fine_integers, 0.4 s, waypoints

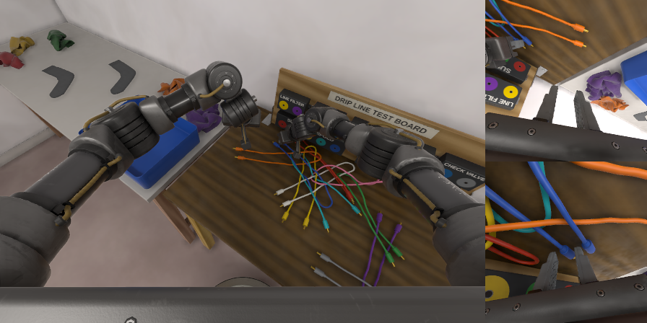R 737 -189 24, 46 13 -88, -26 97 0, 28. L 650 -2 218, 59 -4 -81, 8 100 0, 28. Base. Head 0 54. Camera 124 0 724, 58 0 -81, 0 -100 0
73653,-18870,2441,-3459,26200,924,2836,64952,-159,21757,947,25073,-310,2782,0,0,0,-12,9476

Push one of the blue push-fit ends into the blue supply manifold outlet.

73747,-18856,1427,-3452,26176,903,2836,64909,-199,21788,950,25068,-307,2782,-2,0,-1,-15,9475
